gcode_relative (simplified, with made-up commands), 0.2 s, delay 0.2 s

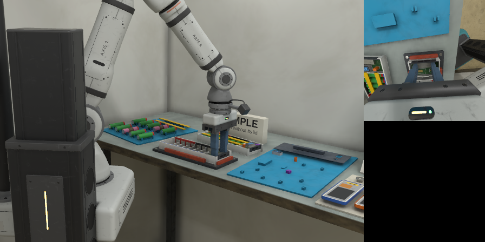R 192 -373 855, 0 -1 -100, -81 59 0, 33. Camera -1035 -352 1257, 97 7 -25, 8 -100 1

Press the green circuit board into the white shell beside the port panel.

G91 G1 X0.0 Y0.0 Z0.0 A0.0 B0.0 C0.0 S47.9
